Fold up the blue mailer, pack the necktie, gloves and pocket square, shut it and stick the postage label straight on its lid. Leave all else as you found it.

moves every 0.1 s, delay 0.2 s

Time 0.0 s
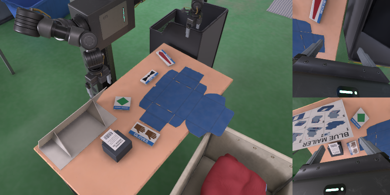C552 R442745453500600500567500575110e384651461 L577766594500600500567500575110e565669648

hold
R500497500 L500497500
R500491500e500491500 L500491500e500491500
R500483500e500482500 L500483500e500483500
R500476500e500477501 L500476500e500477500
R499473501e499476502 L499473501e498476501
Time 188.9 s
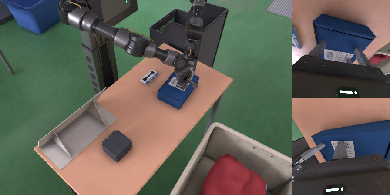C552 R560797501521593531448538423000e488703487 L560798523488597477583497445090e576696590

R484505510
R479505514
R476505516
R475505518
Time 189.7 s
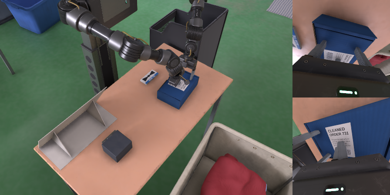C552 R548797510522593530448538423000e481699473 L559798523488597477583497445090e576696590

R485501511
R491498507
R497497502
hold
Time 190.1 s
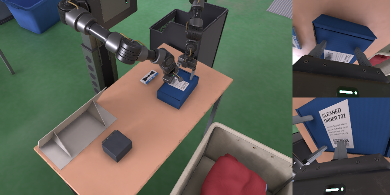C552 R541798514522593530448538423000e479698470 L559798523488597477583497444090e576696590

hold
hold
hold
hold
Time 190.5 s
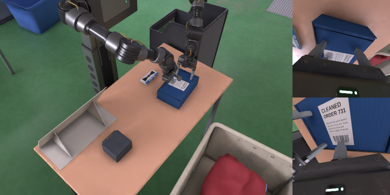C552 R540797515521593531448538423000e479697470 L560798523488597477583497444090e576696590

R502501499
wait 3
R501492499500500500540 L501499500
R501481499500500500540 L501488500
R502465494500500500540 L501470500e505476505
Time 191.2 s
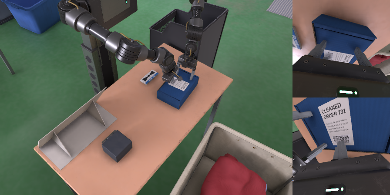C552 R540797515521593531448538423000e479697470 L560798523488597477583497445090e576696590

R502453489500500500540 L501454502
R502448482500500500540 L501448504
R503451478500500500540 L501449505
R504463481500500500540 L502461503
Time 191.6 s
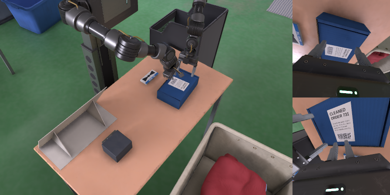C552 R541784512521593531448538423029e478688466 L560788523489597476583496445090e578688592

R503475486500500500532 L503474502
R502488493 L502487501
hold
L499500500
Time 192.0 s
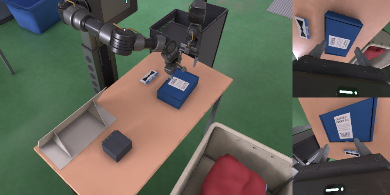C552 R542767504522593531448538423090e474676462 L561770525489596476584496445090e579677597

hold
hold
R500500500
hold
R499499501 L499500501
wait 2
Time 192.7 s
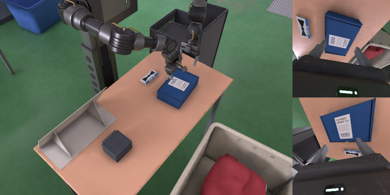C552 R543767504521593531448538423090e474676462 L561770525489597476583496445090e579677597

hold
hold
hold
hold
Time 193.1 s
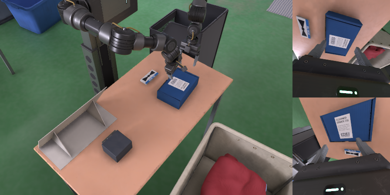C552 R542767504521593531448538423090e474676462 L561770525489597476583496445090e579677597

hold
hold
hold
hold
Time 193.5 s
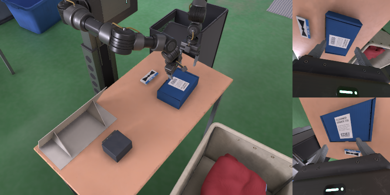C552 R542767504521593531448538423090e474676462 L561770525489597476583496445090e579677597

hold
hold
hold
hold
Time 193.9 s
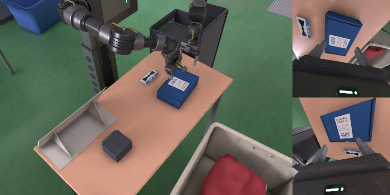C552 R542767504521593531448538423090e474676462 L561770525489597476583496445090e579677597

done
